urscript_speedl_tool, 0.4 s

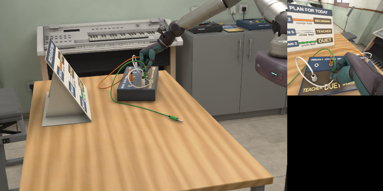R -9 498 1760, -23 89 -39, -86 0 51, 0, tips 15 35 125, 16 55 126, 7 44 74, -10 40 66, -21 39 60. Base. Camera 615, -1 34 94, 100 3 0

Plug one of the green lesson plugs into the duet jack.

speedl(in_tool([-0.011, -0.001, 0.024, 0.00, 0.00, 0.00]), a=5)
rq_move(255)
set_thumb([0.005, 0.030, -0.013])
set_index([0.005, -0.033, -0.014])
set_middle([0.000, 0.000, -0.007])
set_ring([0.000, 0.000, -0.008])
set_little([0.001, 0.000, -0.007])
set_base([0.000, 0.000, 0.000])
